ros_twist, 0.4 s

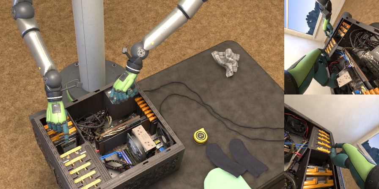R 655 -81 684, 24 2 -97, 96 15 24, 0, tips 33 78 95, 28 106 123, 5 40 64, -10 37 59, -22 38 55. L 562 177 772, 36 22 -90, -51 86 1, 32, tips 16 -14 108, 16 -79 109, 6 -43 74, -10 -40 66, -21 -39 59. Camera 1532 134 2211, -57 6 -82, 3 100 5

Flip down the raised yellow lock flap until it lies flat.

right_twist: {linear: {x: -0.008, y: -0.075, z: 0.070}, angular: {x: 0.05, y: -0.19, z: 0.21}}
right_gripper: {position: 0.000}
right_thumb: {thumb_x: 0.000, thumb_y: 0.000, thumb_z: 0.000}
right_index: {index_x: 0.001, index_y: 0.005, index_z: -0.001}
right_middle: {middle_x: 0.000, middle_y: 0.000, middle_z: 0.000}
right_ring: {ring_x: 0.000, ring_y: 0.000, ring_z: 0.000}
right_little: {little_x: 0.000, little_y: 0.000, little_z: 0.000}
left_twist: {linear: {x: 0.000, y: 0.000, z: 0.000}, angular: {x: 0.00, y: 0.00, z: 0.00}}
left_gripper: {position: 0.032}
left_thumb: {thumb_x: 0.000, thumb_y: 0.000, thumb_z: 0.000}
left_index: {index_x: 0.000, index_y: 0.000, index_z: 0.000}
left_middle: {middle_x: 0.000, middle_y: 0.000, middle_z: 0.000}
left_ring: {ring_x: 0.000, ring_y: 0.000, ring_z: 0.000}
left_little: {little_x: 0.000, little_y: 0.000, little_z: 0.000}
